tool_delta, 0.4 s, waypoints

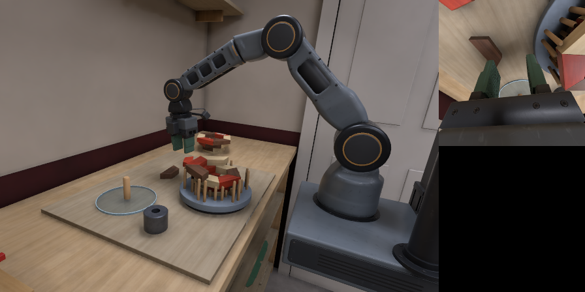R -104 247 786, 10 99 1, 78 -8 -62, 43. Base. Camera 373, 2 29 96, 100 -7 0

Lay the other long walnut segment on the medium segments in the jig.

R486447560510493462500 B500500500
